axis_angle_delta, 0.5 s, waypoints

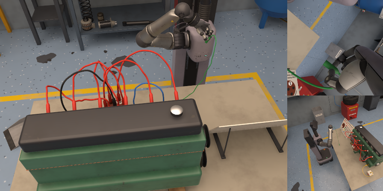R 368 -62 376, 67 46 -59, -70 64 -30, 2, tips 15 28 90, 16 47 92, 6 38 53, -8 37 46. Base. Camera 1388 -459 1102, -69 4 -72, 10 99 -4

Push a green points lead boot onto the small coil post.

position: -0.8 -0.4 0.2; rotation: -0.56 -0.69 0.46 19.7; gripper: 0.0; thumb: 0.0 0.6 -0.3; index: 0.1 -0.7 -0.4; middle: 0.0 0.0 0.0; ring: 0.0 0.0 0.0
base: 0.0 0.0 0.0
